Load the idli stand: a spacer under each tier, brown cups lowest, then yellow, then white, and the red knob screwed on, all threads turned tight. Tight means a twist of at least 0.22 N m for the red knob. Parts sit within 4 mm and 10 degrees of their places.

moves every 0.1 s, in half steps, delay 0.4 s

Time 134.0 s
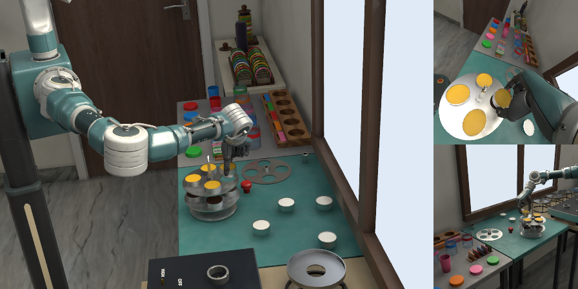C527 R490703607482598503518501598028t515516624i515574625m507545563r490543556l478541551e436643529

R498510501
R498510501
R498510501
R496506502t501506499i501494499
Rt500499500i500499500
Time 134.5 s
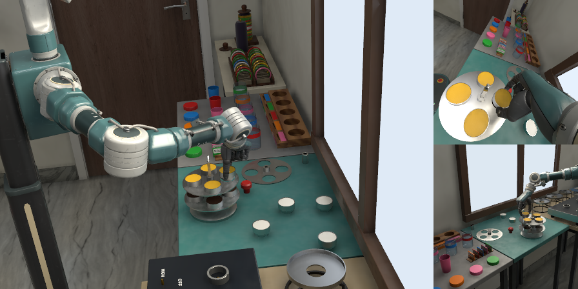C527 R489705607482598503518501598028t515516624i515574625m507545563r490543556l478541551e436644529

Ri500501500
R497498499t500499500i500502500
Rt500499500i500502500
Rt500497500i500503500
Rt500494500i500507500m500499504r500498504l500500502
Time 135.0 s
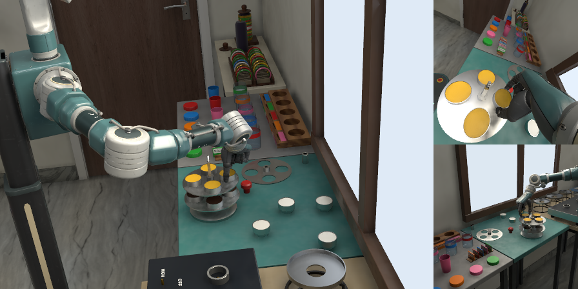C527 R489708607482598503518501598030t515515624i515575625m507545563r490543556l478541551e436644530

Rt500496500m500499506r500499503l500499503
Rm500500506r500498507l501498506
Rm500500506r500499504
Rm500500505r500500504l500500503
Rm500499504r500500502l500500502
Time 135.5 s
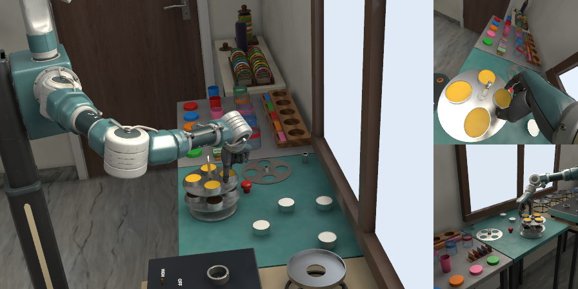C527 R489707607482598503518501598035t515512624i515580625m507545563r490543557l478541551e436644530

Rr500500502l500500502
Rm500500502
Rr500499501
Rr500499501l500500501
Rr500499501
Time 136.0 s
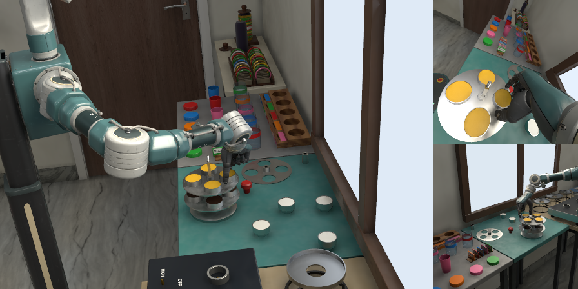C527 R489707607482598503518501598039t515509624i515584625m507544573r490541564l479540558e436644530

R499496503
R506482508
R517468516501504502500t500503500i500497500
R536462535502522504500t500508500i500492500
R552470552502542508500t500512500i500488500e528494524
R561482561503558510500t500502500i500497500e534494530
R561492561506566511500t500504499i500495499m500500499l501500499e531496529
R557500556507568510500t500499500i500497500l501500500
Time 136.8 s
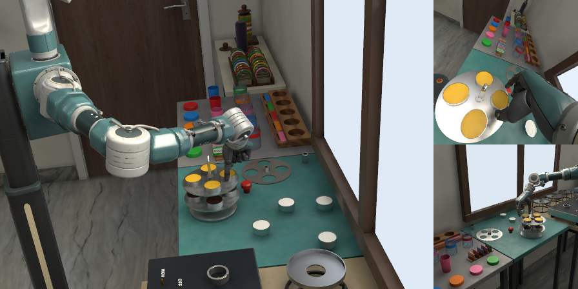C527 R491705608482598503519501598039t515510624i515583625m507544575r490540566l478539560e437644531

R554504551508568507500t500503500
R548508549510568506500t500504500
R546510548510568506500t500504500i500497500
R543512547512568505500t501508499i501492499m500500498r500500498l500500498
R543512547511570503500t500499500i500499500m499500501r500500501l500499500
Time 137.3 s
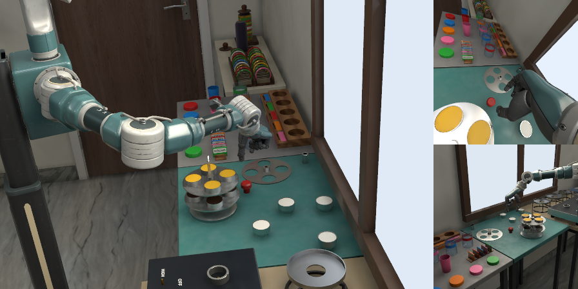C527 R506701622478596516561501579025t515518624i515573625m507544574r490540566l479539559e445643538

R540516547513570502500t500499500i500502500r500500501
R540516547512568501500l500500501
R540518547513568500500e532530556
R539518549512570498500e536530569
R540520551513570495500
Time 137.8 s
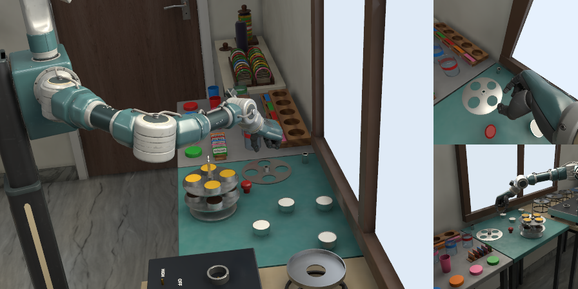C527 R518703634487593535595501532016t516524624i516567625m506544573r490540565l479539559e451644545

R541524553512568493500
R544526554512568493500
R545530555511568494500
R545536555510566493500e520540632
R543538552507558492500e512532634
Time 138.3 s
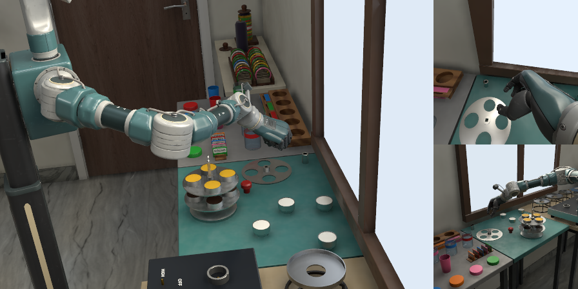C527 R530708646512588546597500474020t515522624i515571625m506544575r490540566l479539560e460651560

R532534540505544493500
R520528526503530494500
R510518511501518497500
R502510504
R498502501500502500500
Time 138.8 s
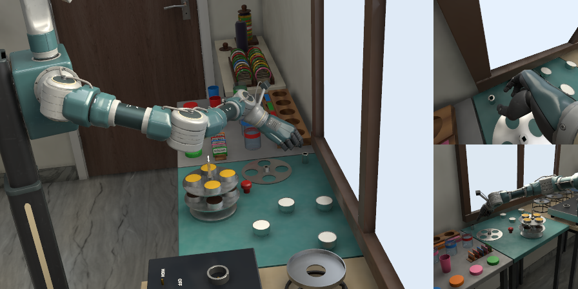C527 R543716659541583539569500427020t515522624i515571625m506544575r490540566l479539560e465661589

hold
hold
hold
hold
R505514504
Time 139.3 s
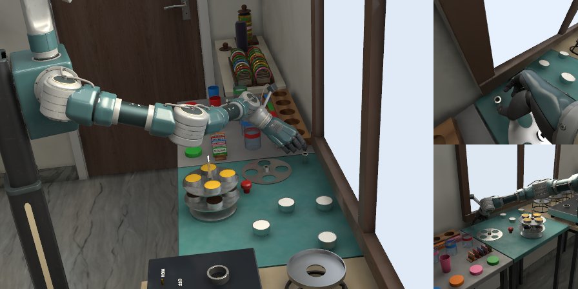C527 R547720662548581533557500418020t515522624i515571625m506544575r490540566l479539560e465664600

R513528507501500497500
R516540510
R516538510t500502500i500498500
R511532508t500504500i500496500
R505522506i500496500
R501510502t500504500i500496500
Rt500503500i500495500
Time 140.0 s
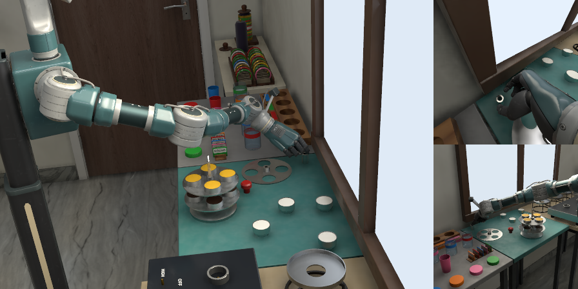C527 R549725664549581534557500418020t515522624i515571625m506544575r490540566l479539560e464667604

Rt500503500
Rt500503500i500495500
Rt500503500i500495500
Rt500499500i500499499
Rt500504499i500495498m500500499r500500499l500500499
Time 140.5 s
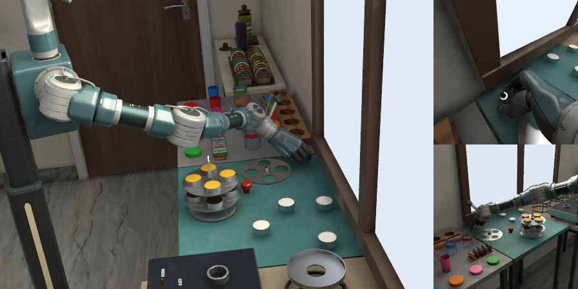C527 R551731665549581534557500418012t515527624i516566625m506544574r490540566l479539560e462669608

Rt500510498i501491497m500500497r500500497l500500497
Rt501514497i502489497l501500497
R493490499m500500497r500500497
R484478495t501513496i502488496m500500497r500500497l501501498
R468460483500496500500m500500497l500500498e513480443
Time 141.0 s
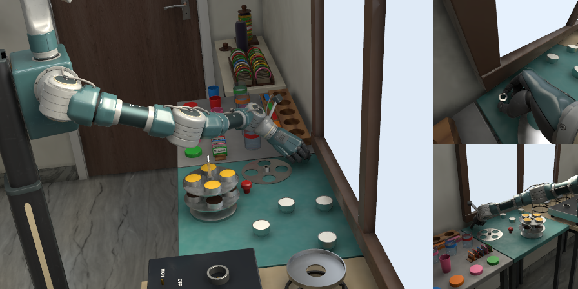C527 R551731665549581534557500418010t515528624i516561625m506544574r490540566l479539559e462669608

R450446465500486500500m500500497r500500497l500500498
R435436449501474502500m500500497r500500497l500500498
R422434433501464502500
R415432425499456503500m500500497r500501497l500501498e479454335
R413434419498450501500e463446334
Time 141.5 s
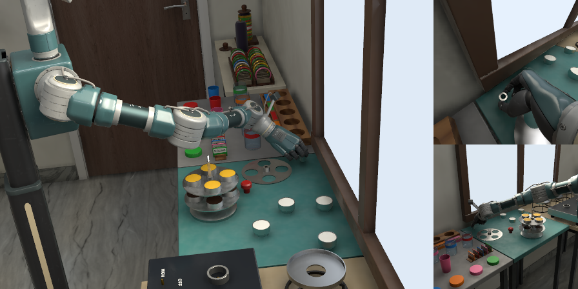C527 R548727664548581534558500418007t516530624i516561625m506544570r491540561l479540555e463667603

R413436419500446500500m500500497l500501498e446444341
R412440418501444502500r499501499e426448347
R412440415501442502500e411444357
R412442415500440500500m500501499r499502499l500501499e400442370
R412444415500440500500e392442385
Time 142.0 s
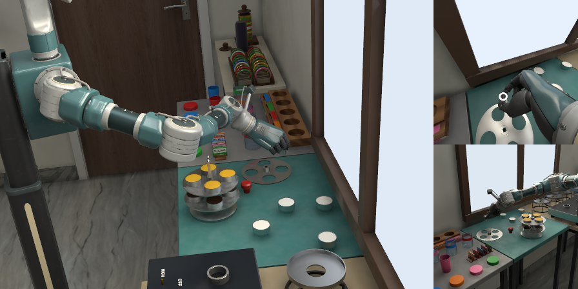C527 R530711648536581547580500440007t516530624i516561625m506544565r491541557l479540552e461658566

R416446418501444502500
R419446418501448502500
R420450420500452500500
R422454424502456499500
R427458430502462499500
